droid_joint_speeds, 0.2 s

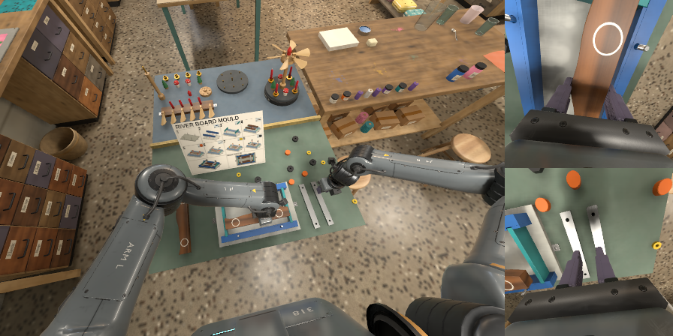R joints 81 66 -119 109 -55 -15 -51, 358 -373 952, 0 0 -100, 0 -100 0, 26. L joints 75 -9 -121 87 -61 -13 -83, 307 -75 914, 0 0 -100, -100 -1 0, 57. Torso joints 598. Base. Head -12 67. Camera 217 -12 1707, 38 -8 -92, -20 -98 0

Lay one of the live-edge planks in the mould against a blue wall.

[0.00, 0.00, 0.00, 0.00, 0.00, 0.00, 0.00, 0.72, -0.02, -0.01, -0.01, -0.02, 0.01, -0.01, -0.01, 0.50, 0.000, 0.000, 0.000, 0.00, 0.00, 0.00]
